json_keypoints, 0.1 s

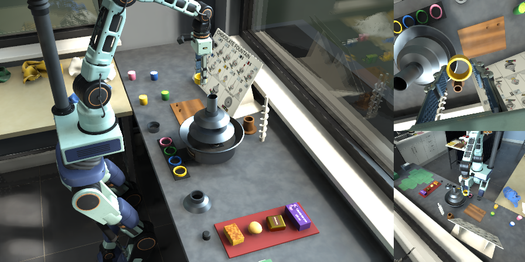R 488 113 1044, -1 0 -100, 6 100 0, 52. Base. Camera -76 -1336 1971, 28 74 -62, 94 -35 0
{"arm": {"points": [488.5, 112.8, 1164.4, 485.8, 77.5, 1044.3, 489.9, 149.0, 1044.5]}, "base": [0.0, 0.0, 0.000]}

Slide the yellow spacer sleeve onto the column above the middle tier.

{"arm": {"points": [486.7, 58.9, 1189.4, 483.5, 25.7, 1069.5, 487.3, 91.4, 1069.3]}, "base": [0.0, 0.1, 0.000]}
